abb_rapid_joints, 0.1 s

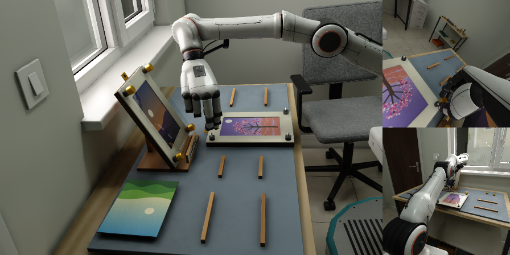R joints 4 54 35 -10 127 -149, 728 67 96, 1 -2 -100, -24 97 -2, 13, tips 22 48 177, 34 81 179, 9 83 178, -14 60 80, -31 59 73. Torso joints 327. Base. Camera 648 1109 632, 12 -88 -47, -99 -8 -10
MoveAbsJ [4.2,54.2,34.7,-10.2,126.8,-149.4], vmax, fine, tool0;
g_MoveTo 12.8;
Set_thumb [21.6,47.7,176.7];
Set_index [34.4,80.6,178.7];
Set_middle [9.2,82.9,177.8];
Set_ring [-14.0,60.4,79.9];
Set_little [-30.9,59.0,72.8];
Set_torso [327.0];
Set_base [0.0,0.0,0.0];

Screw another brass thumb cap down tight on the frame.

MoveAbsJ [4.4,53.0,39.0,-8.0,122.7,-148.9], vmax, fine, tool0;
g_MoveTo 0.1;
Set_thumb [23.3,64.0,171.9];
Set_index [32.3,71.8,175.7];
Set_middle [8.8,76.1,175.0];
Set_ring [-14.2,60.8,79.7];
Set_little [-30.3,58.9,72.8];
